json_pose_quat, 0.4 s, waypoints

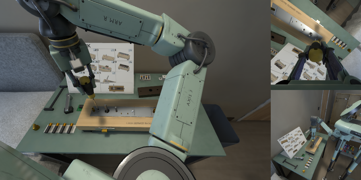R 413 291 262, 0 0 -100, -81 58 0, 31. Base. Head 22 48. Camera 229 29 536, 62 25 -74, 37 -93 0
{"arm": {"position": [0.413, 0.291, 0.262], "rotation": [0.001, 0.457, -0.890, 0.000], "gripper": 0.031}, "base": [0.000, 0.000, 0.000], "head": [0.383, 0.839]}

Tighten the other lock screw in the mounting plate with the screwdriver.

{"arm": {"position": [0.414, 0.291, 0.256], "rotation": [0.001, 0.583, -0.812, 0.000], "gripper": 0.001}, "head": [0.380, 0.838]}
